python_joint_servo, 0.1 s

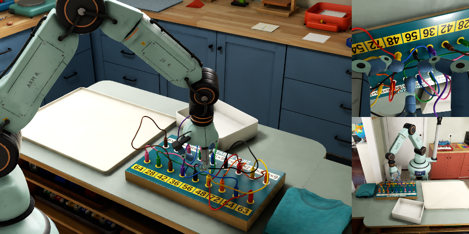R joints 42 26 103 22 47 -106, 376 -297 921, 11 13 -99, 64 75 17, 26, tips 0 -21 133, 18 11 133, -18 11 133. Torso joints 248. Base. Camera -535 -870 1669, 71 50 -49, 57 -82 -2
arm.servo_j([0.735, 0.446, 1.792, 0.378, 0.827, -1.859])
arm.gripper.move(0.026)
arm.move_thumb(0.000, -0.021, 0.133)
arm.move_index(0.018, 0.011, 0.133)
arm.move_middle(-0.018, 0.011, 0.133)
torso.move(0.248)
base.move(0.000, 0.000, 0.000)

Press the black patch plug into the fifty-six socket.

arm.servo_j([0.727, 0.463, 1.805, 0.402, 0.797, -1.888])
arm.move_index(0.018, 0.010, 0.133)
arm.move_middle(-0.019, 0.011, 0.133)
